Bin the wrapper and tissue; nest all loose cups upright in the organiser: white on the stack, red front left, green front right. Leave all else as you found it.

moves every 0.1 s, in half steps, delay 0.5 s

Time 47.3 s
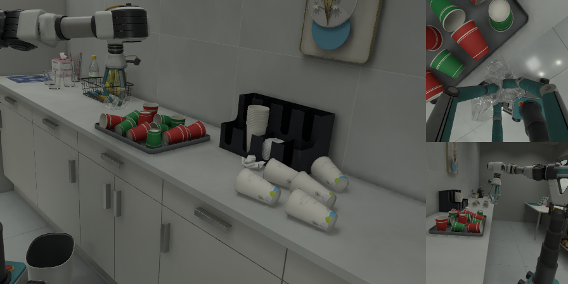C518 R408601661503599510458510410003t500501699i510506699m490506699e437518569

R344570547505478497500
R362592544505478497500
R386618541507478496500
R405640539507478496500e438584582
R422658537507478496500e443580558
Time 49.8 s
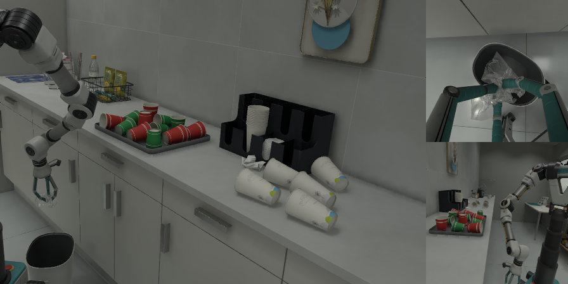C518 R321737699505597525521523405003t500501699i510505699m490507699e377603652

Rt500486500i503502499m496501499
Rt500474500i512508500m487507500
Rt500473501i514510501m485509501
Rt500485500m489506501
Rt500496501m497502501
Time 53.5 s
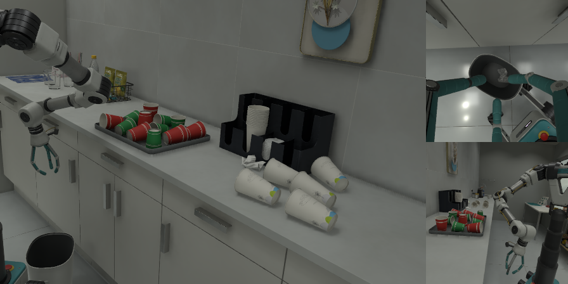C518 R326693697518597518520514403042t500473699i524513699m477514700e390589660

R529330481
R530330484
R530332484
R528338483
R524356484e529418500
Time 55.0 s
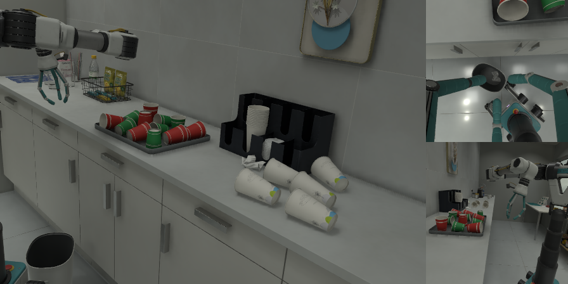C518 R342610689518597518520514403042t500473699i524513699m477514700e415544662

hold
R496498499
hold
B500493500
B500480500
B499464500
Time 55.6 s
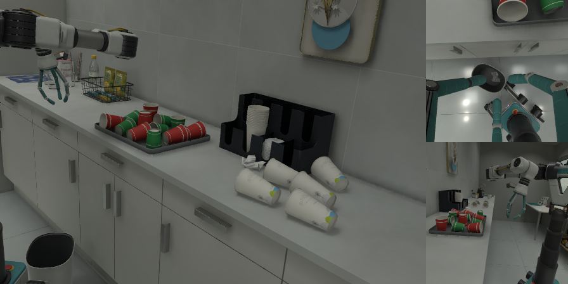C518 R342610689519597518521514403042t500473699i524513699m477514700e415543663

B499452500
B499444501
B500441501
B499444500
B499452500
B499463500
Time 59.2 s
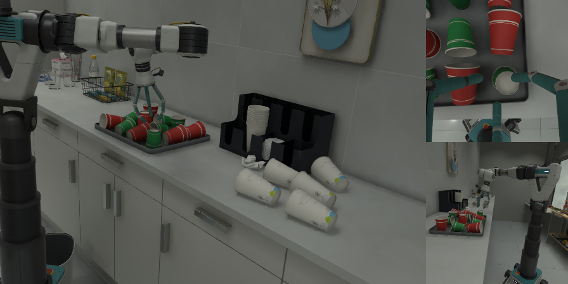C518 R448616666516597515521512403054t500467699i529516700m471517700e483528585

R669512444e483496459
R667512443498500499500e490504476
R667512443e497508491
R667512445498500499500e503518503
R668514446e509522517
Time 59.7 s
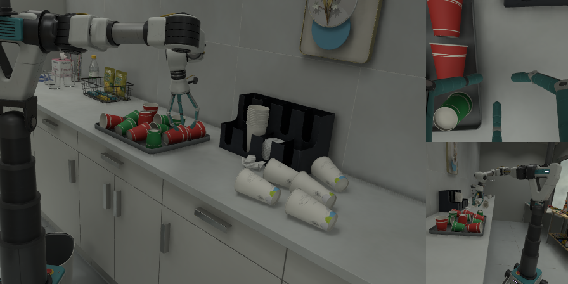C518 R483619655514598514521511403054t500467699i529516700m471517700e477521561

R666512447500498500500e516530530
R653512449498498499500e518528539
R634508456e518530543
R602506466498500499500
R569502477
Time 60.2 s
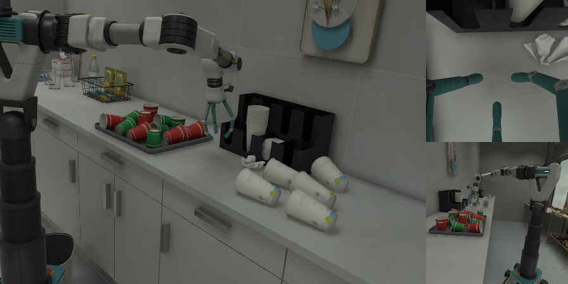C518 R518622643513598513521510403054t500467699i529516700m471517700e475521555

R538500486
hold
hold
hold
hold
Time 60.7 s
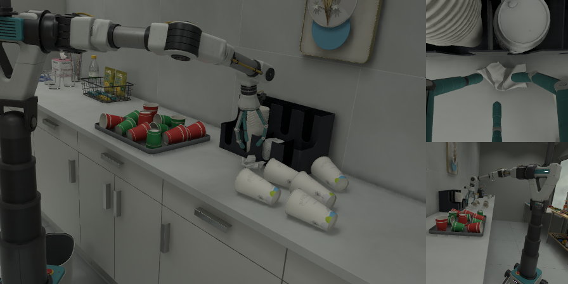C518 R546625633512599512522509403054t500467699i529516700m471517700e477526561

R496508501
R496522501
R498542501
R498558501
R498568501
R498570499
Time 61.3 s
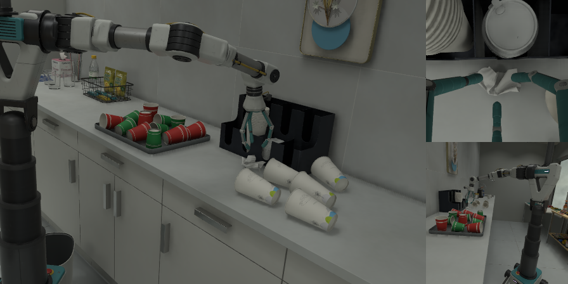C518 R550625632512599512522509403054t500467699i529516700m471517700e478527563

R498562501
R496550501
R496536501
R496522499
R494510498
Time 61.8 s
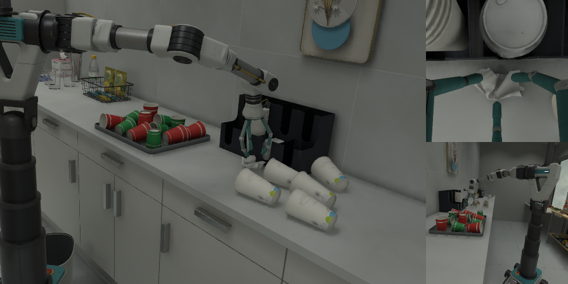C518 R550634632512599512522509403054t500467699i529516700m471517700e479529566

R496506499
Rm498501501
Rt500502500i497499500m500500501
Rt500505500i495498500m502499501
hold
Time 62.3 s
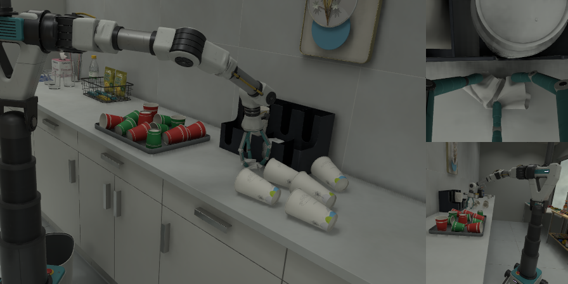C518 R550644633512599512522509403053t500467699i529516700m472516699e480532570

Rt500505500i496497500m502499501
Rt500505500i496497500m502499502
Rt500505500i496497500
Rt500505500i496498500m502499502
Rt500505500i496498500m502499501
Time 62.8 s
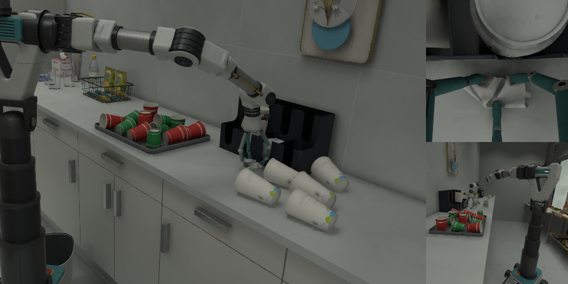C518 R550645632512599511522509403048t500469699i527516700m475515698e481532571

Rt500505500i496498500m502499501
Rt500505500i496498500m502499501
Rt500505500i496498500m502499501
Rt500505500i496498500m502499501
Rt500505500i496498500
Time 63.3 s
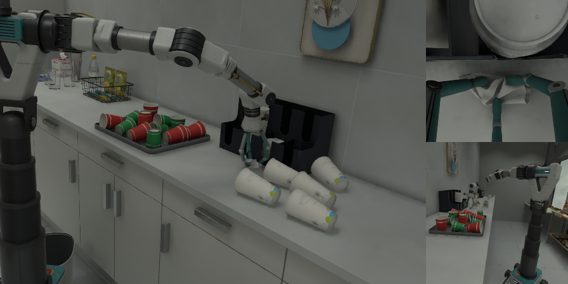C518 R550645632512599512522509403033t500477699i520511699m481511698e481532571

Rt500505500i496498500m501499501
Rt500505500i496497500m501499501
Rt500505500i496497500m501499501
Rt500505500i496497500m502499501
Rt500505500i495498500
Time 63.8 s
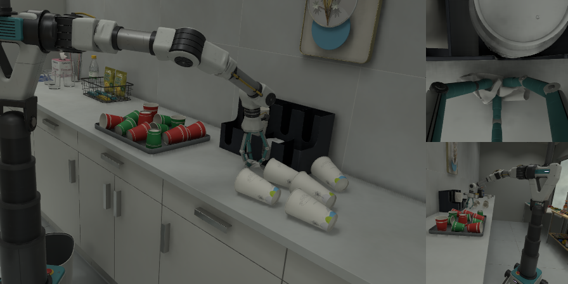C518 R550645633513599512522509403019t500486699i514508699m486508698e481532571

Rt500505500i495498500m502499501
Rt500506500i495497500m502499501
Rt500507499i494496499m502499501
Rt500503499i497498499m503498501
Rm504497500
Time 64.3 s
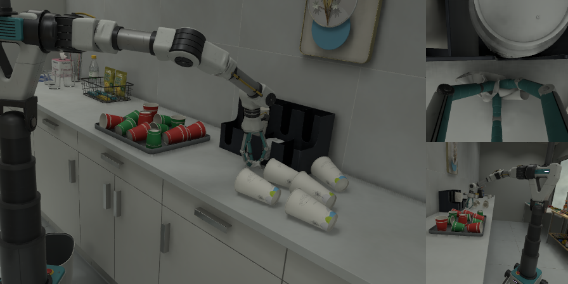C518 R551645633513598512522509403006t500494699i509505700m490506698e481532571

Rm505497500
Rt500507497i493495497m504497498
Rt500513495i486492494m510494495
Rt500517493i480488491m517490492
Rt500518493i479487490m518489492
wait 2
R494498498
R494492498
R494484498e499508502
R490468497e500504492
R488450492
R478430483
R468416474
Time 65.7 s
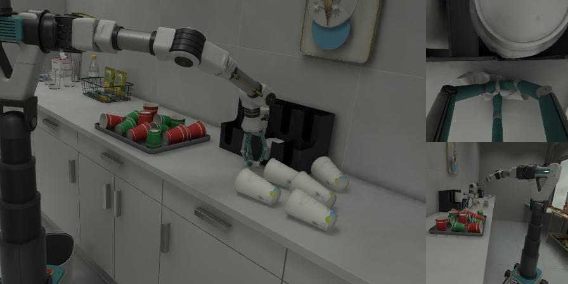C518 R551645633513598512522509403002t500496700i507505701m493505699e481532570

R458406465
R452400459
R450402456e468468432
R454406457e470472441
R462424466e476482455
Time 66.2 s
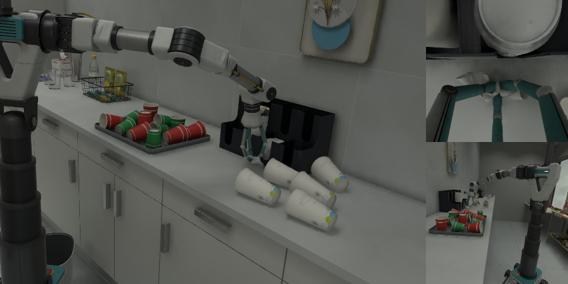C518 R549639632513598512522509403002t500496700i507505701m493505699e479530566

R472444475
R481468486
R491484495
hold
hold
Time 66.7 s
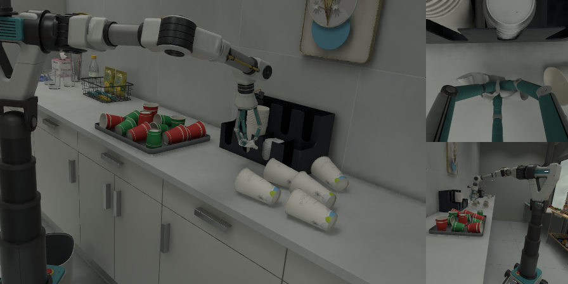C518 R541620624513598512522509403002t500496700i507505701m493505699e473522551

hold
hold
hold
hold
R497498503
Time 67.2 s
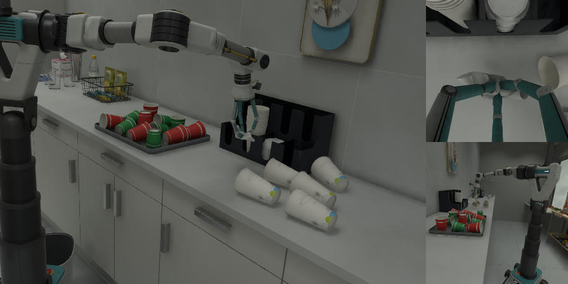C518 R537613620513598512522509403002t500496700i507505701m493505699e470519546

hold
hold
R498496501
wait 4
R498498501
hold
hold
hold
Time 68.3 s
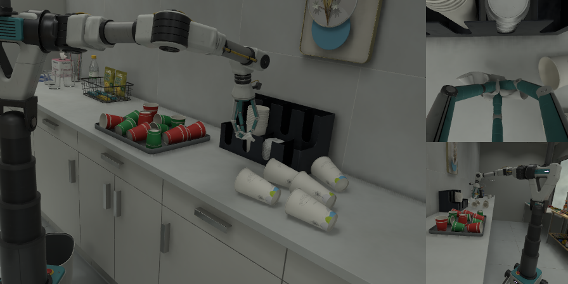C518 R538613621513599512522509403002t500496700i507505701m493505699e470519546

R485494508500498500500
R468492518500496500500
R440488532500492500500
R415484548501490498500
R387480564501486498500e498490499
R364476578500484500500e502490507
R347472588500482500500e507494512
R335472593500480500500e513496525
R330470595500480500500e520498537
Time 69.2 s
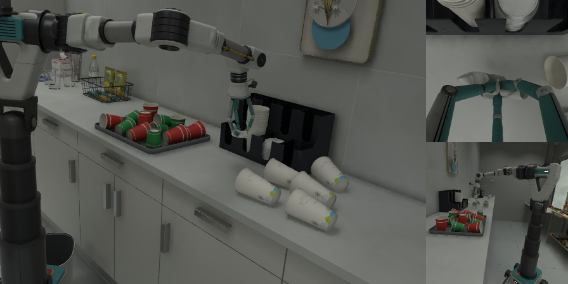C518 R532612624512598512524509403002t500496700i507505701m493505699e470518546

R327470597500478500500e528504552
R329470597500478500500e535508571
R329472597500478500500e541520585
R330472595500480500500e544530603
R328474593501480498500e545536616
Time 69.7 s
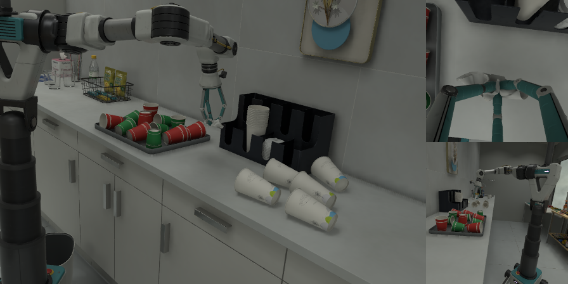C518 R504607641512598514536509407002t500496700i507505701m493505699e469515546

R325478584501480498500e542546632
R322484572501478498500e536552640
R317492554501478498500
R314502536501478498500
R310512521502480499500
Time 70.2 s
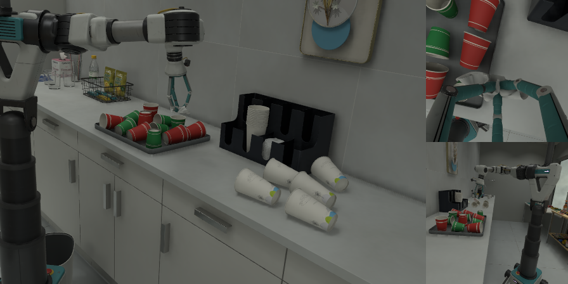C518 R469602661511598515549508413002t500496700i507506701m493505699e476517561

R307518509502480501500
R306522501502480501500
R304522498500478500500
R303524496501478498500
R303524496501478496500e377566716
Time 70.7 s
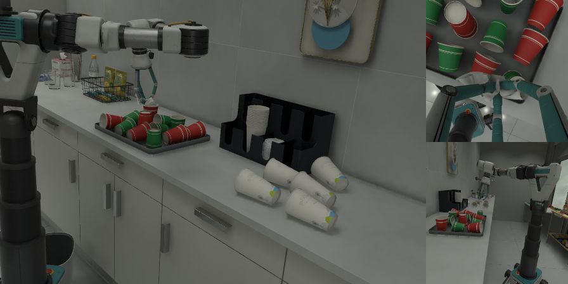C518 R433600674510598517562507422002t500496700i507506701m493505699e483528592

R307530497501480496500e358538702
R314536501501480496500e348508680
R329554507501480498500e353506642
R347574515501478498500
R367602525502478499500
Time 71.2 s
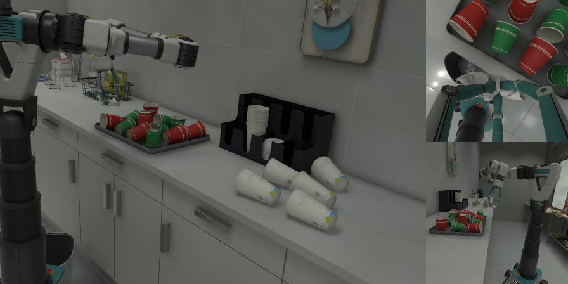C518 R394605675508598519573507432002t500496700i506506701m493505699e474543634

R388626533502478499500
R402648542502478499500
R413660547502478499500
R420668551502478499500
R422672552502478499500
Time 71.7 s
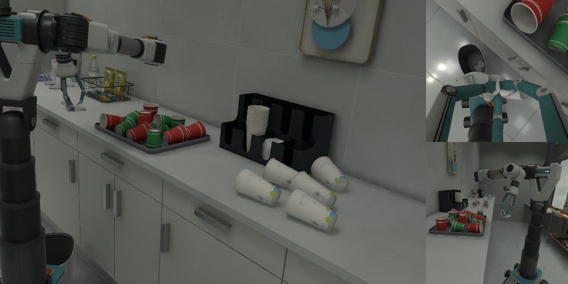C518 R358616677508597521582505443002t500496700i506506701m493506699e442549671

R424674552502478499500
R426674551502480499500
R434672547502482499500
R444670542502484499500
R457668531502486499500
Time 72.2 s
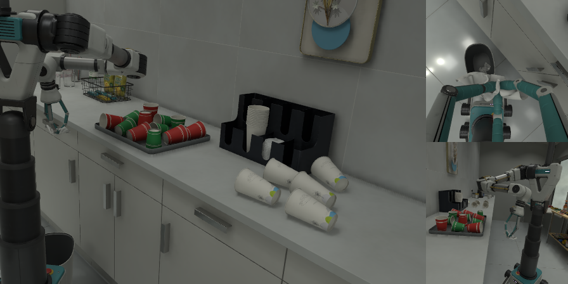C518 R339647687507597523590504456002t500496700i506506701m493506699e423564678

R468666524
R480666513504494501500
R488662507
R495658503
R498648499501498502500
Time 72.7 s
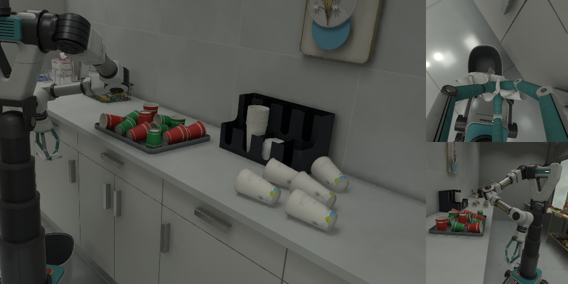C518 R325683697507597524595502467002t500496700i506506701m493506699e406580675

R500632500
R501610498
R501582498
R499556498
R499532498
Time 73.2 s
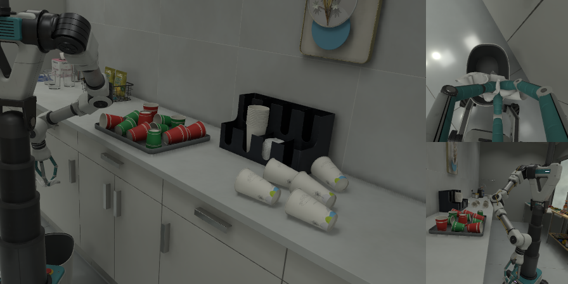C518 R322716700506597525596502471002t500496700i506506701m493506699e391595667

hold
hold
hold
hold
hold
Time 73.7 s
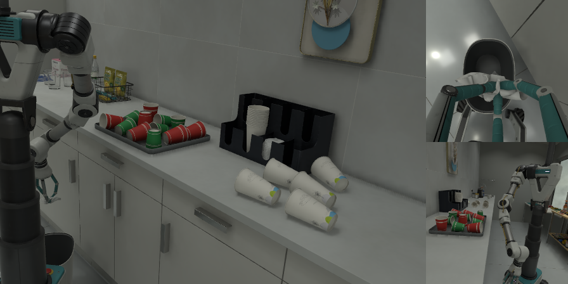C518 R322736700505597525596502471002t500496700i506506701m493506699e379604658

hold
R501498498
R501498496
hold
R501498498
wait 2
Rt500514494i483488492m514490494
Rt500499497i497496496m502497497
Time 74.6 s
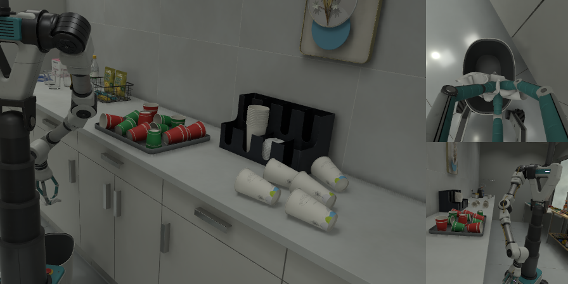C518 R322737699505597525596503471002t500496700i506506701m493506699e378604657

Rt500483499i512505499m488505500
Rt500478500i517508500m483509501
Rt500480501i518510501m484510502
Rt500492500i508505500m492504501
Ri502501500m498501500
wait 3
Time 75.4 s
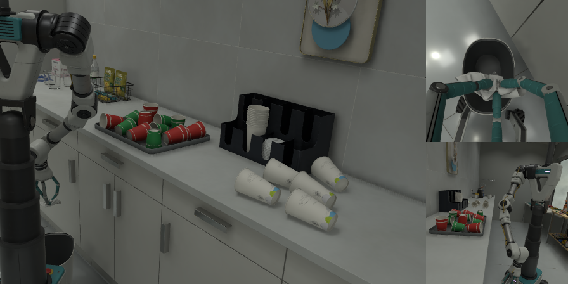C518 R322737699505597525596503471025t500480699i516509699m484509699e378604657

hold
hold
hold
hold
hold
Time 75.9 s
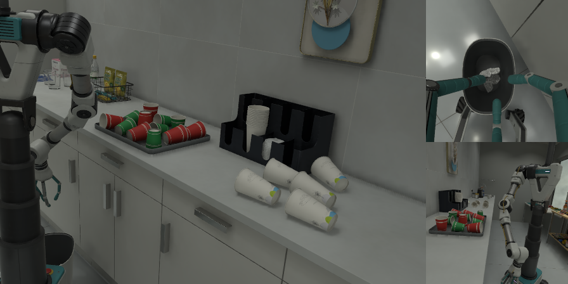C518 R322737699505597525596503471043t500472699i524514700m476514700e378604657

hold
R499484498499500498500
R498466499499500496500
R498434499498502493500
R498406499497502491500
R498374501493504488500
R498352501491504487500
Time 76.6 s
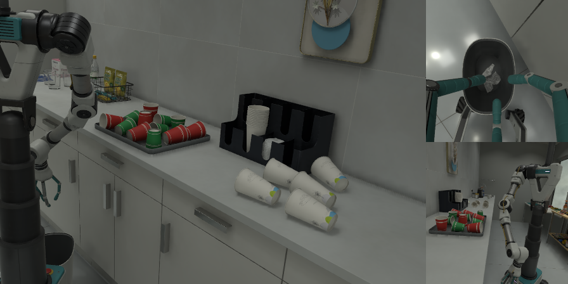C518 R322737699505597525596503471042t500472699i524514700m476514700e378604657

R501338498491504487500
R506334493491504487500
R517334486493504488500
R525336478
R538338472
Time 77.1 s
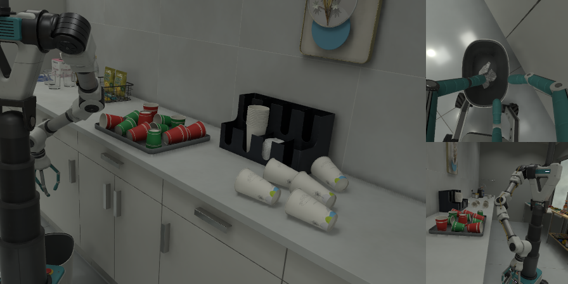C518 R322721699510597523595497470043t500472699i524514700m476514700e384599663

R548340466
R553342462
R554342460
R554342460
R554342460
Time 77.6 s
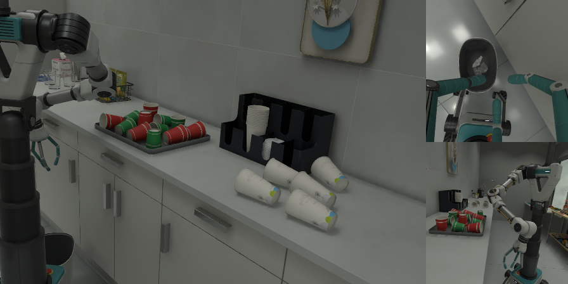C518 R325688697517597519594489468042t500472699i524514700m476514700e393585674

R554342460
R554342460e555412512
R552344459e547386516
R551348461e541356516
R544366465e539368509
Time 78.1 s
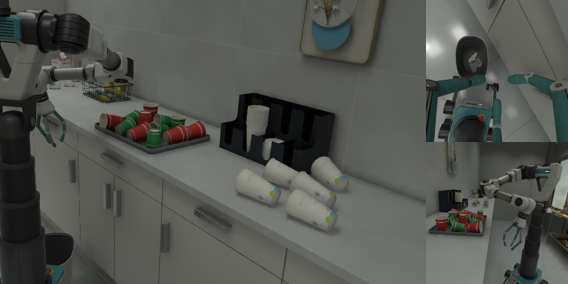C518 R336655690517597519594489468042t500472699i524514700m476514700e409570680

R538386470e529384500
R525420478497502497500e521412498
R515446486e513438498
R507472492e509462498
hold
